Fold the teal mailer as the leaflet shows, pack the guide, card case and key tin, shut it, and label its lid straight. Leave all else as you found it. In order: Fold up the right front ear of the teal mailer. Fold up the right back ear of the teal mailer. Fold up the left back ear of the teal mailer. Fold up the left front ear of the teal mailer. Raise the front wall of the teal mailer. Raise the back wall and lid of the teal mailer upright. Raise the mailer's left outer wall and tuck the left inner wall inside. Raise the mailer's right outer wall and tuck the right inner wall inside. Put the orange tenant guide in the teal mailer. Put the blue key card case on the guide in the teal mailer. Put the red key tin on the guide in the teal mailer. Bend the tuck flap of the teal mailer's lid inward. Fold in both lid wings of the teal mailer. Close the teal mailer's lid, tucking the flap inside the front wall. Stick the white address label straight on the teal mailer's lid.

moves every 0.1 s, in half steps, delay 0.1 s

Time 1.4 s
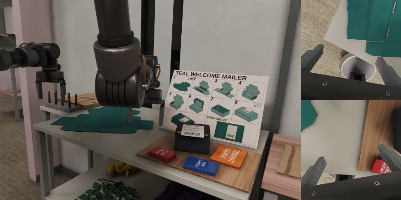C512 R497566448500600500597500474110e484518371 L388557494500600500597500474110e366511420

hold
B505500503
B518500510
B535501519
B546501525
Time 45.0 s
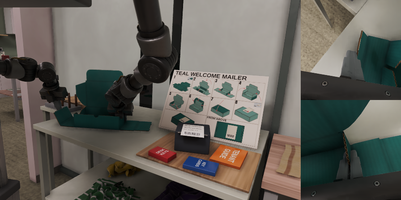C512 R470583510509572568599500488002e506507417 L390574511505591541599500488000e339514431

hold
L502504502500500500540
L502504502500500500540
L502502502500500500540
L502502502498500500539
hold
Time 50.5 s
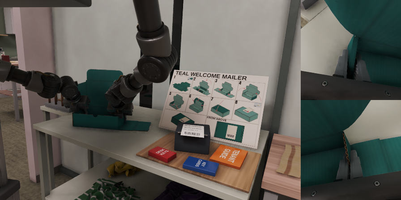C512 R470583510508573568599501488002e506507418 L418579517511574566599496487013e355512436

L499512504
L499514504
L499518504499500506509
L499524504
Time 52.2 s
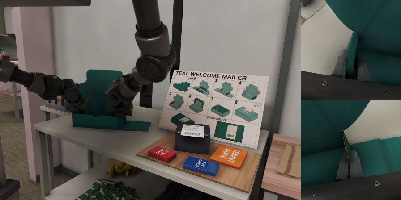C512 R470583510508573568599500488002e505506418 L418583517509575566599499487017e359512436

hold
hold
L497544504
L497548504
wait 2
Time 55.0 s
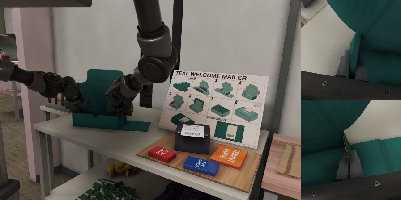C512 R470583510508573568599501488002e506507417 L418582517508577563599501486009e358512436

L502502502
L502506502507502497500
L502510500
L502516500
L502522500
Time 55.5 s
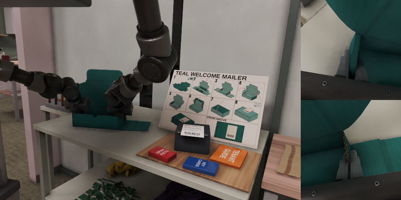C512 R470583510509573568599500488002e506507418 L418582517509577563599500486009e358512436

L502528500
L502534500
L502540500
hold
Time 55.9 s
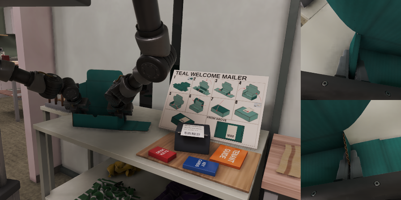C512 R470583510509573568599500487002e505506418 L418583517509576564599500486009e359512436

R502514500 L502542500
hold
hold
R503506507498500500500
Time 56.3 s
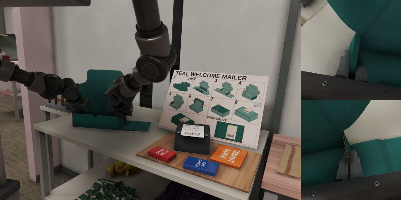C512 R470583510509573568599500487002e505507418 L418583517509576564599500486009e359512436

hold
R503506507500500500500
hold
R503506507498500500500
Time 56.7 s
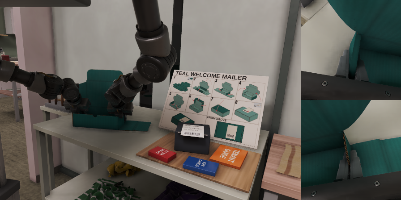C512 R470583510509573567599500487002e505507418 L418583517509576564599500486009e359512436

hold
hold
R503506507500500500500
R503506507500500500522 L502540500502500498497
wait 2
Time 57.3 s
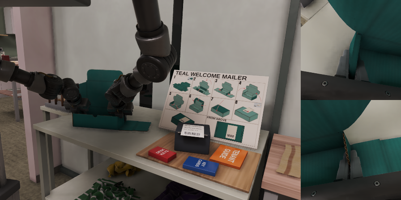C512 R470583510508574567599500488009e505507418 L418583517509576564599500486009e359512436

hold
hold
R501490506504500499500 L502528500
R501462504 L502510502500500500500
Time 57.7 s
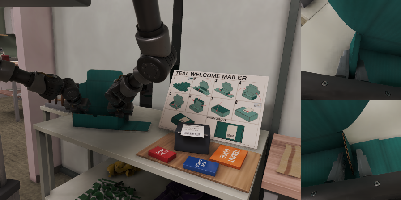C512 R470582510509573568599500488024e506507418 L418583517509576564599500486009e359512436

R501434496 L500504498498502500500
R499412486502502500500 L499502492
R497412471502504500500e549486489 L496502479500504500500
R492422464 L493502470500504500500
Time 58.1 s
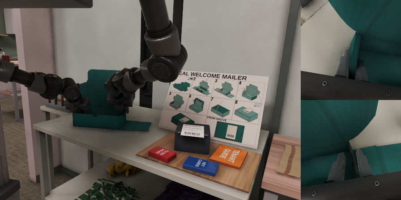C512 R470570508509572569599500487024e513506416 L418583517510576564599500485009e357513436

R492448466500504500500 L491502472500506500500
R493478472500504500500 L493504480
R499498484500504500500 L496504489
R501504492 L501502494500502500500
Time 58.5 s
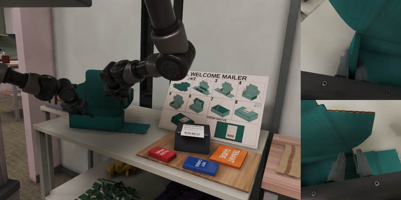C512 R469561502511572569599500484024e519504414 L417583512512576564598500482009e353514433

L501502496
hold
hold
hold
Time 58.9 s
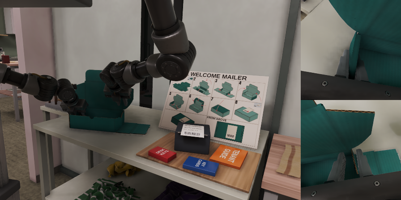C512 R469561502511572569599500484024e519504413 L417583512512576564598500482009e353514433

hold
L498502500
R498500502 L498502498
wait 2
L498502500
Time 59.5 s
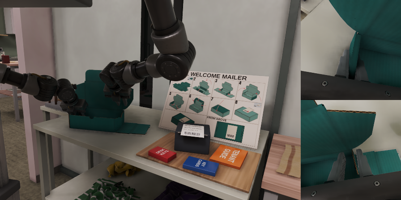C512 R468561502511572569599500484024e519504414 L417583511512576564598500482009e353514433

hold
R509502496498500500496
R538510483489502502500 L498506500
R571520468479502504500
R597526457471502505500
